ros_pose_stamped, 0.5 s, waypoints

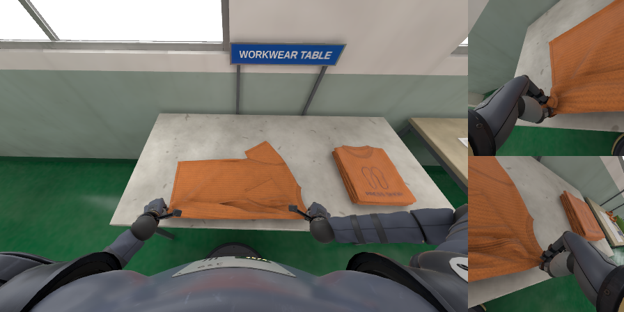R 304 -332 61, 0 -1 -100, 79 -61 0, 0, tips 14 36 125, 20 51 126, 3 51 126, -13 47 122, -28 49 109. L 320 311 60, 0 1 -100, -93 -37 0, 0, tips 14 -35 125, 20 -49 125, 4 -48 126, -13 -47 122, -28 -90 109. Base. Head 0 55. Camera 122 0 793, 57 0 -82, 0 -100 0
right_pose: {position: {x: 0.3044, y: -0.3316, z: 0.0607}, orientation: {x: 0.897, y: 0.442, z: -0.003, w: 0.002}}
right_gripper: {position: 0.0000}
right_thumb: {thumb_x: 0.0141, thumb_y: 0.0361, thumb_z: 0.1252}
right_index: {index_x: 0.0203, index_y: 0.0506, index_z: 0.1257}
right_middle: {middle_x: 0.0034, middle_y: 0.0512, middle_z: 0.1264}
right_ring: {ring_x: -0.0128, ring_y: 0.0468, ring_z: 0.1219}
right_little: {little_x: -0.0281, little_y: 0.0485, little_z: 0.1087}
left_pose: {position: {x: 0.3199, y: 0.3113, z: 0.0605}, orientation: {x: -0.827, y: 0.562, z: 0.004, w: 0.001}}
left_gripper: {position: 0.0000}
left_thumb: {thumb_x: 0.0142, thumb_y: -0.0346, thumb_z: 0.1245}
left_index: {index_x: 0.0198, index_y: -0.0491, index_z: 0.1251}
left_middle: {middle_x: 0.0036, middle_y: -0.0480, middle_z: 0.1262}
left_ring: {ring_x: -0.0126, ring_y: -0.0472, ring_z: 0.1218}
left_little: {little_x: -0.0278, little_y: -0.0903, little_z: 0.1088}
base: {forward: 0.0000, left: 0.0000, turn_left: 0.000}
head: {pan: 0.001, tilt: 0.961}

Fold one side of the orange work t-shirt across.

right_pose: {position: {x: 0.3104, y: -0.3316, z: 0.0807}, orientation: {x: 0.849, y: 0.529, z: -0.001, w: -0.001}}
right_thumb: {thumb_x: 0.0172, thumb_y: 0.0576, thumb_z: 0.1174}
right_index: {index_x: 0.0196, index_y: 0.0384, index_z: 0.1207}
right_middle: {middle_x: 0.0040, middle_y: 0.0451, middle_z: 0.1230}
right_ring: {ring_x: -0.0128, ring_y: 0.0467, ring_z: 0.1219}
right_little: {little_x: -0.0280, little_y: 0.0485, little_z: 0.1087}
left_pose: {position: {x: 0.3259, y: 0.3093, z: 0.0805}, orientation: {x: -0.718, y: 0.696, z: 0.003, w: -0.001}}
left_thumb: {thumb_x: 0.0172, thumb_y: -0.0527, thumb_z: 0.1181}
left_index: {index_x: 0.0194, index_y: -0.0382, index_z: 0.1214}
left_middle: {middle_x: 0.0046, middle_y: -0.0422, middle_z: 0.1233}
left_ring: {ring_x: -0.0125, ring_y: -0.0471, ring_z: 0.1215}
left_little: {little_x: -0.0273, little_y: -0.0903, little_z: 0.1089}
base: {forward: 0.0000, left: 0.0000, turn_left: 0.001}
head: {pan: -0.001, tilt: 0.960}
